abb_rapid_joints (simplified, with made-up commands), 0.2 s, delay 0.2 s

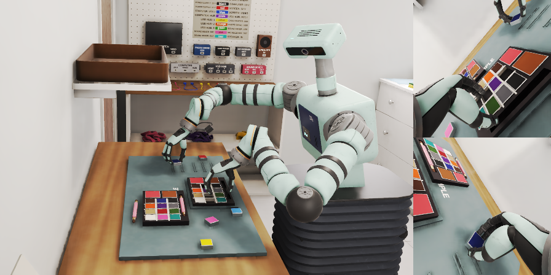R joints 86 52 -66 103 78 -79 75, 590 -75 59, 0 0 -100, 93 37 0, 27, tips 13 18 105, 18 58 105, 3 57 105. L joints 57 55 -40 136 81 -123 113, 468 153 46, 1 1 -100, -100 4 -1, 46, tips 13 -10 105, 17 -68 105, 3 -68 105. Torso joints 149. Base. Camera 712 1386 626, -15 -94 -31, -99 14 5
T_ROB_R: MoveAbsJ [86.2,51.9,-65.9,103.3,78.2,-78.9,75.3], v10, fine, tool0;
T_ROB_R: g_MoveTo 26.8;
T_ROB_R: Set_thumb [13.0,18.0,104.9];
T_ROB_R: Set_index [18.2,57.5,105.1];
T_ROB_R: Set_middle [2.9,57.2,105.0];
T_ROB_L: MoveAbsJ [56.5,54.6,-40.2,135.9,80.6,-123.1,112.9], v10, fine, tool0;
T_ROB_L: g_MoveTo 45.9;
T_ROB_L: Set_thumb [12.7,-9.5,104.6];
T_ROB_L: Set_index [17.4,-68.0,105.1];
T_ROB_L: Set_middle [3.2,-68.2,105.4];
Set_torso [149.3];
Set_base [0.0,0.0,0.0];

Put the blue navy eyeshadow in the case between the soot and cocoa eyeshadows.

T_ROB_R: MoveAbsJ [96.2,35.9,-74.3,105.6,80.8,-100.5,115.6], v400, fine, tool0;
T_ROB_R: g_MoveTo 12.3;
T_ROB_R: Set_thumb [12.9,22.9,103.6];
T_ROB_R: Set_index [18.1,56.2,105.0];
T_ROB_R: Set_middle [3.0,55.1,104.6];
T_ROB_L: MoveAbsJ [47.2,61.9,-26.0,133.5,81.7,-103.3,79.5], v300, fine, tool0;
T_ROB_L: g_MoveTo 45.7;
T_ROB_L: Set_thumb [12.7,-9.6,104.6];
T_ROB_L: Set_index [17.4,-68.9,104.9];
T_ROB_L: Set_middle [3.2,-69.1,105.4];
